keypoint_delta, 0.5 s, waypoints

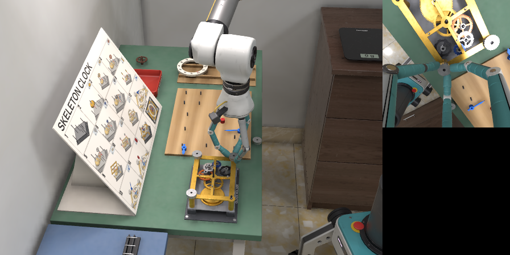R 88 877 930, 0 100 0, -37 0 93, 16, tips 0 -19 198, 9 7 198, -9 8 197. Base. Camera 946, -1 65 76, 100 2 0

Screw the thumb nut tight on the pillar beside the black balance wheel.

R503499500460500486541500514t500533486i465476479m530474481 B500500500
